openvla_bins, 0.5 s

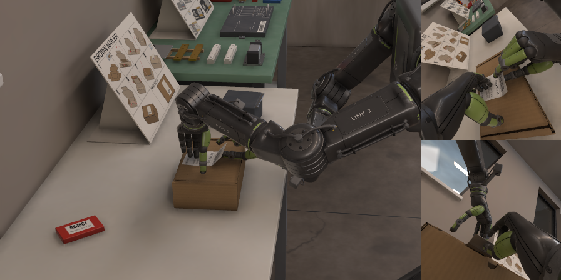R 32 17 1750, -94 19 28, -29 -87 -40, 10, tips 15 28 125, 15 61 125, 7 44 66, -10 41 59, -22 40 53. L -21 51 1731, 4 92 39, 7 39 -92, 75, tips 15 -1 124, 21 -92 125, 4 -92 125, -12 -92 122, -28 -92 108. Base. Camera 1724, -4 -89 -45

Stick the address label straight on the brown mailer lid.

169 129 122 128 128 128 0 128 131 126 128 128 128 128 128 132 128 128 132 129 127 132 128 128 128 128 128 128 201 128 128 128 128 127 129 128 128 128 128 128 128 128 128 128 128 128 128
